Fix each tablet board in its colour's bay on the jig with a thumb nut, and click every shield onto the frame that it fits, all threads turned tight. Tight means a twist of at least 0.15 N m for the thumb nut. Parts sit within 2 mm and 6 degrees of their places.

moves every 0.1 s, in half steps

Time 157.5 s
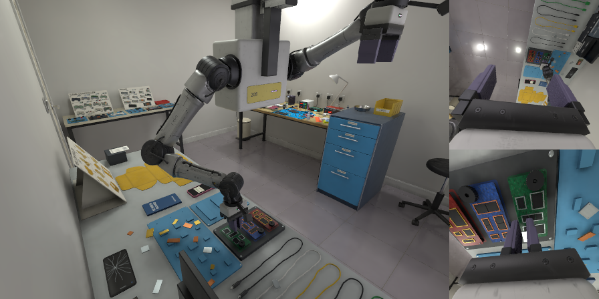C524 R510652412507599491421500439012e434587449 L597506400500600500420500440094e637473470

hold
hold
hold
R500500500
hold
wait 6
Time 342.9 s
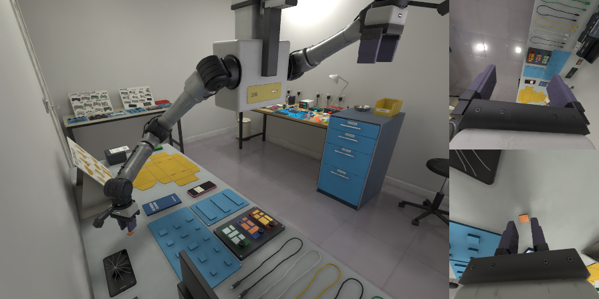C524 R405654416500600500405500530026e424577489 L597506400500600500420500440094e637473470

hold
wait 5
R500520500
R500536500
R500538500
R500526500
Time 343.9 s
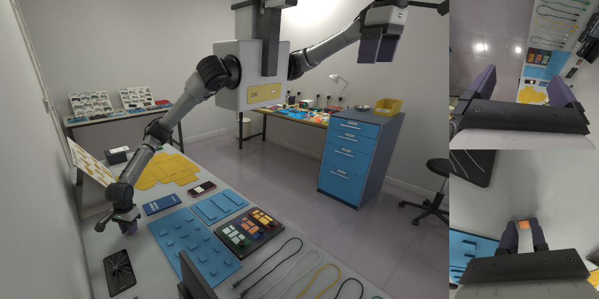C524 R405660416500600500405500530026e426579487 L598506400500600500420500440094e637473470

R500514500500500503500
hold
R500502500
hold
R500502500500500500483
hold
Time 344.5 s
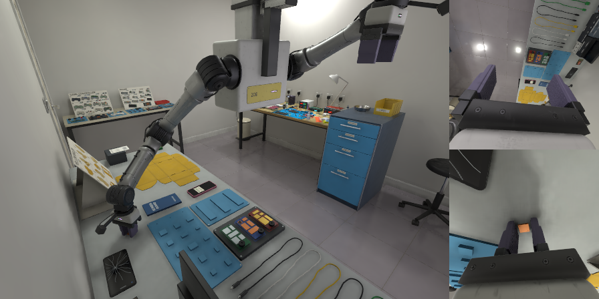C524 R405661416499600500405500530026e426580487 L597506400500600500420500440094e637473470

hold
hold
hold
hold
hold
hold
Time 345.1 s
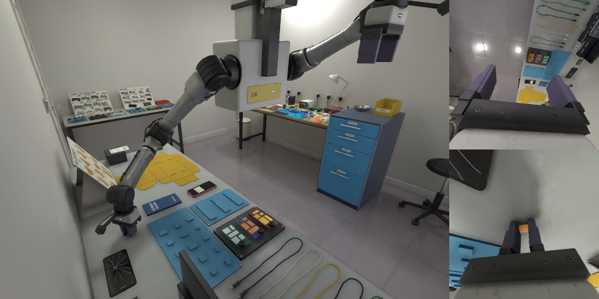C524 R404661416499600500405499530017e426580487 L597506400500600500420500440094e637473470

hold
R501478501500496500500
R506452500500490500500
R524432502500482500500
R554432504500476500500
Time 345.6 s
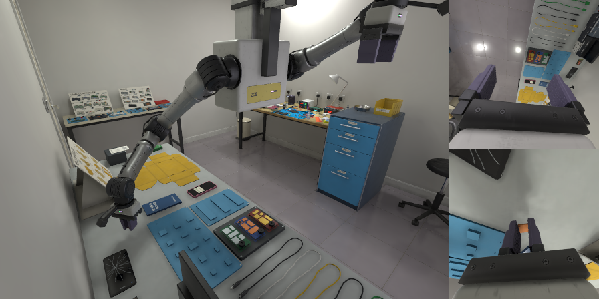C524 R408651416499600500402499521017e423576490 L597506400500600500420500440094e637473470

R592456506501474499500
R619484508501474499500
R633500508500474497500
R633502508499474499500
R630502508500474500500
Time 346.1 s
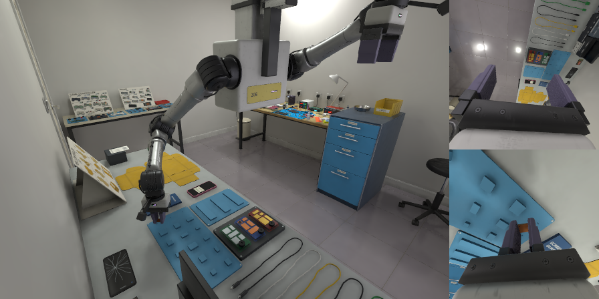C524 R439647418499600499400499498017e426576496 L597506400500600500420500440094e637473470

R630500508500474500500e530530496
R630500508501474499500e534534492
R631500510501474499500
R630500508500474500500
R630500508499474499500
